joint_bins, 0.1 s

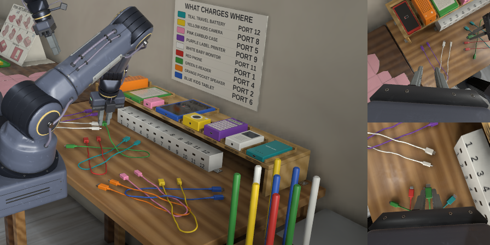R joints -14 63 26 89 -47 33 -10, 469 135 70, 9 36 -93, 97 -26 -1, 16. L joints 15 14 -21 88 9 61 -76, 450 438 262, 28 -20 -94, -58 -81 0, 30. Torso joints 539. Base. Camera -403 -1260 696, 62 70 -35, 76 -65 5

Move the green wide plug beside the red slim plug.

121 132 116 123 127 120 147 0 128 128 128 128 128 128 128 71 128 128 128 128
